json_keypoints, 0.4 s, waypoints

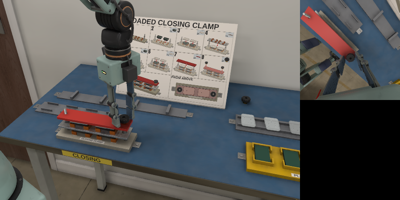R 401 -32 105, 0 -1 -100, 99 -16 0, 41. Base. Camera -45 -455 549, 68 50 -54, 59 -81 0
{"arm": {"points": [400.9, -31.6, 225.3, 371.1, -27.7, 105.3, 431.0, -37.1, 105.4]}, "base": [0.0, 0.0, 0.000]}

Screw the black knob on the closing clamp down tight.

{"arm": {"points": [400.9, -30.4, 225.5, 380.1, -53.1, 105.6, 423.6, -10.7, 105.4]}, "base": [0.1, -0.1, 0.000]}
